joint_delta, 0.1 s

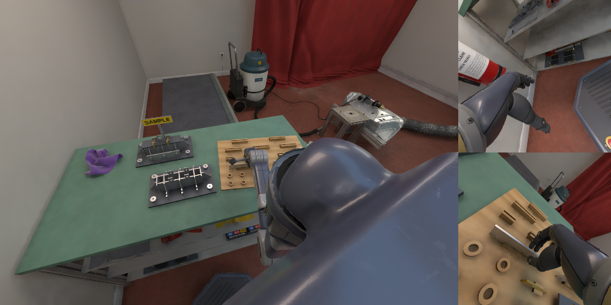R joints 68 8 -26 87 1 -52 -5, 404 -516 911, 1 -13 -99, 78 -61 9, 15, tips 15 32 125, 23 62 125, 6 62 126, -10 40 66, -21 39 59. L joints -26 -31 8 37 17 30 4, 91 271 616, 0 0 -100, -100 0 0, 96, tips 15 12 123, 21 -106 124, 4 -106 125, -13 -107 122, -28 -104 102. Torso joints 745. Base. Head -45 48. Camera 87 -56 1605, 48 -47 -74, -70 -71 0

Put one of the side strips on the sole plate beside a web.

R500501500498501501499498t500503500i500498500m500497500r500500499l500500500
